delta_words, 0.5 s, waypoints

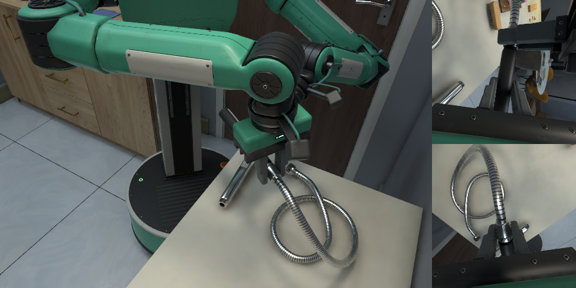R 98 418 403, 11 99 6, -91 12 -39, 23. L 72 420 473, -55 51 -66, -56 -81 -16, 24. Camera 605, 1 66 75, 100 -1 0

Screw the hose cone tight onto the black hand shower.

R left 1 tipnear 12 cw 3 tipleft 31 open 14 L right 0 cw 1 close 24
